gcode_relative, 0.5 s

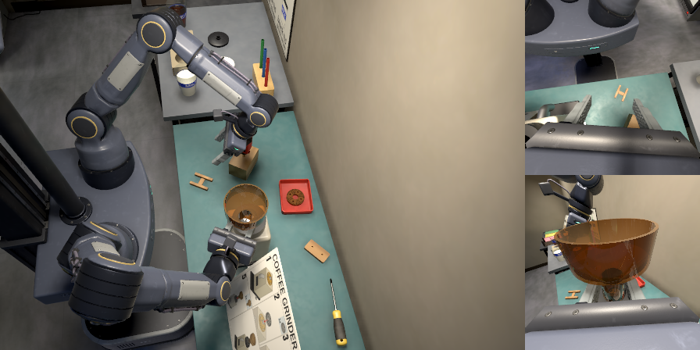R 434 -155 308, 50 83 -25, 86 -52 0, 40. L 397 85 291, -53 13 -84, 23 97 0, 74. Base. Camera 338 -600 1281, 15 50 -85, 98 -20 5

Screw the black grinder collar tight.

T1 G91 G1 X15.0 Y30.0 Z-13.0 A-0.3 B0.4 C1.0 S36.1
T2 G91 G1 X-13.8 Y47.4 Z2.0 A1.1 B7.6 C46.8 S73.8
